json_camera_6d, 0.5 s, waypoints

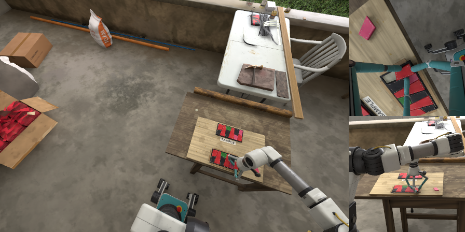R 400 344 971, 2 46 89, -98 19 -7, 27, tips 0 -21 167, 16 10 167, -18 10 167. Base. Camera 1024, -1 -47 -89
{"arm": {"position": [0.400, 0.344, 0.971], "rotation": [0.199, 0.867, -0.457, -0.980, 0.185, -0.075], "gripper": 0.027, "thumb": [0.000, -0.021, 0.167], "index": [0.016, 0.010, 0.167], "middle": [-0.018, 0.010, 0.167]}, "base": [0.000, 0.000, 0.000]}

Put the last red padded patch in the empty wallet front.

{"arm": {"position": [0.399, 0.343, 0.972], "rotation": [0.199, 0.867, -0.457, -0.980, 0.186, -0.075], "gripper": 0.013, "thumb": [0.000, -0.014, 0.165], "index": [0.012, 0.007, 0.165], "middle": [-0.012, 0.003, 0.163]}, "base": [0.000, 0.000, 0.000]}
